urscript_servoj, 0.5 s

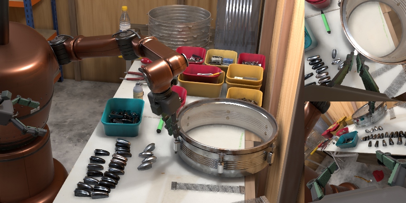R joints 61 57 -16 124 -79 64 -4, 534 -6 148, 8 87 -48, 95 -22 -23, 138. L joints 123 55 -92 42 -91 104 111, 830 360 122, -7 33 -94, 98 19 -1, 12. Torso joints 64. Camera 1869 -444 941, -73 50 -47, 56 83 0
servoj([1.0562, 0.9973, -0.2742, 2.1726, -1.3839, 1.1219, -0.0749]) # right
rq_move(0) # right
servoj([2.1487, 0.9595, -1.6030, 0.7402, -1.5803, 1.8221, 1.9329]) # left
rq_move(233) # left
set_torso([0.064])

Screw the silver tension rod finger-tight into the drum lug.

servoj([1.0552, 0.9965, -0.2737, 2.1723, -1.3830, 1.1215, -0.0764]) # right
servoj([2.1437, 0.9084, -1.6079, 0.6309, -1.5782, 1.8570, 2.0269]) # left
rq_move(255) # left
